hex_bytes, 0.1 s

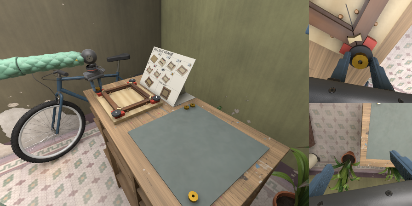R 317 36 248, 0 100 0, -77 0 64, 110. L -395 449 895, 0 100 0, -63 0 -78, 38. Base. Camera 519, -1 54 84, 100 3 0

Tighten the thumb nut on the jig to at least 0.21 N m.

7FB7FE8038008008000008088028017FC80259FA73800800800
